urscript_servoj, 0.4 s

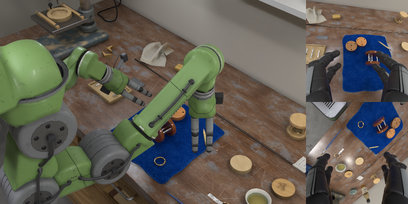R joints 9 -18 92 52 123 156 62, 515 -223 254, 20 14 -97, 65 72 23, 126, tips 18 -74 147, 18 74 147, -18 74 147, -18 -74 147. L joints -17 -36 63 91 145 90 -99, 535 91 171, 67 -7 -74, -1 -100 9, 88, tips 18 54 148, 18 -50 148, -18 -50 148, -18 50 148. Torso joints 833. Camera -135 -772 1040, 50 58 -64, 75 -66 0
servoj([0.1533, -0.3058, 1.5991, 0.9149, 2.1529, 2.7273, 1.0785]) # right
rq_move(0) # right
set_thumb([0.018, -0.074, 0.147]) # right
set_index([0.018, 0.074, 0.147]) # right
set_middle([-0.018, 0.074, 0.147]) # right
set_ring([-0.018, -0.074, 0.147]) # right
servoj([-0.3043, -0.6290, 1.0964, 1.5805, 2.5389, 1.5658, -1.7201]) # left
rq_move(76) # left
set_thumb([0.018, 0.054, 0.148]) # left
set_index([0.018, -0.050, 0.148]) # left
set_middle([-0.018, -0.050, 0.148]) # left
set_ring([-0.018, 0.050, 0.148]) # left
set_torso([0.833])

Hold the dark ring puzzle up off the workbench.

servoj([0.0824, -0.2849, 1.5217, 1.0139, 2.2713, 2.6117, 0.9701]) # right
servoj([-0.6079, -0.6858, 0.7873, 1.6872, 2.2468, 1.0651, -1.1046]) # left
rq_move(56) # left
set_thumb([0.018, 0.058, 0.147]) # left
set_index([0.018, -0.058, 0.147]) # left
set_middle([-0.018, -0.058, 0.147]) # left
set_ring([-0.018, 0.057, 0.147]) # left
